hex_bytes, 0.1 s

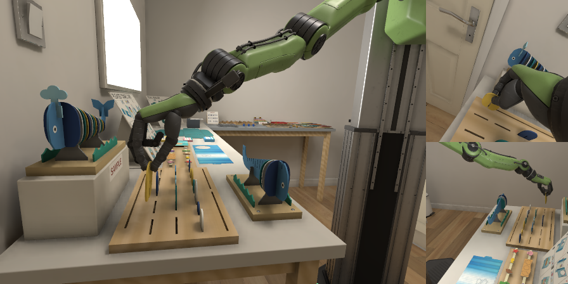R -107 114 391, -14 97 -20, -97 -17 -16, 0, tips 16 40 124, 21 55 124, 5 53 124, -10 40 66. Base. Camera 250, 1 18 98, 100 -3 0

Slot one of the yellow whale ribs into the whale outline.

800800800800800800FFF800800800800800800800800800800800800800800800
